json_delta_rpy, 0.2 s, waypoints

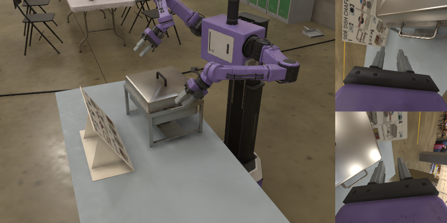R 573 -139 387, 75 -14 -65, 63 -14 76, 36. L 610 261 281, 51 -44 -74, -77 14 -62, 36. Base. Camera 1472 1359 1092, -50 -69 -52, -81 59 -2

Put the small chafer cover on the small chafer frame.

{"done": true}
